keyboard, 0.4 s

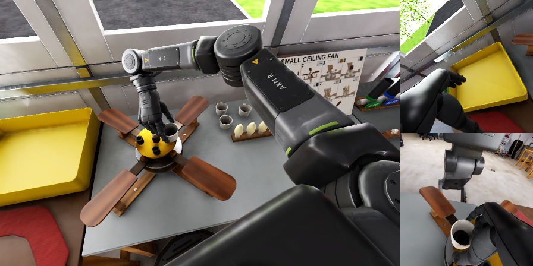R -99 456 362, 37 93 -6, -8 -4 -100, 47, tips 15 4 124, 15 89 125, 6 43 74, -10 40 65, -22 40 58. L -520 317 160, 0 100 0, 47 0 -88, 96, tips 15 12 123, 21 -106 124, 4 -106 125, -13 -107 122, -28 -104 102. Base. Head -28 52. Camera 642, 0 79 61, 100 -1 0

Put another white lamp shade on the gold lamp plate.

R> d11 r39 w9 e1 little 1 -1 1
